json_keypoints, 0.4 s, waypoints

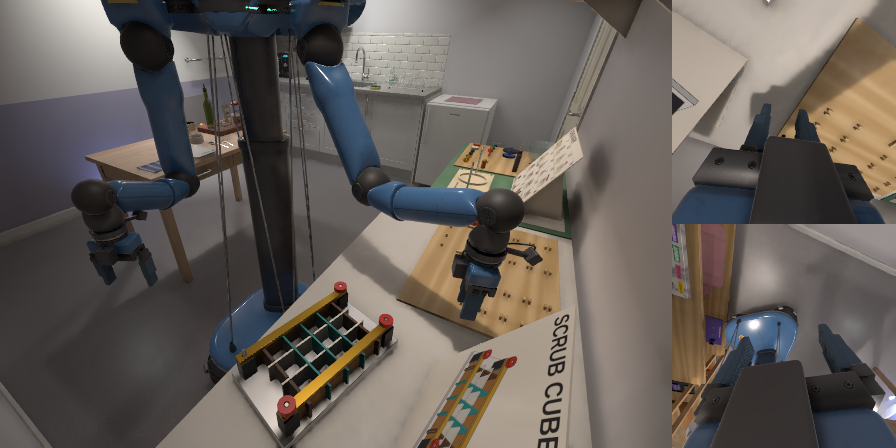R 396 -237 880, 0 0 -100, 0 -100 0, 94. L 501 538 925, 1 -1 -100, -98 20 -1, 37. Base. Camera 959 274 1400, -85 -1 -53, -2 100 1
{"right": {"points": [395.3, -237.3, 1000.4, 395.8, -180.3, 880.4, 395.8, -294.3, 880.4]}, "left": {"points": [499.8, 539.2, 1044.5, 472.7, 544.0, 924.3, 528.3, 532.4, 924.7]}, "base": [0.0, 0.0, 0.000]}

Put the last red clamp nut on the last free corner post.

{"right": {"points": [395.3, -237.2, 1000.4, 395.8, -180.2, 880.3, 395.8, -294.2, 880.4]}, "left": {"points": [403.9, 652.8, 1044.5, 376.3, 650.2, 924.3, 432.8, 656.0, 924.6]}}
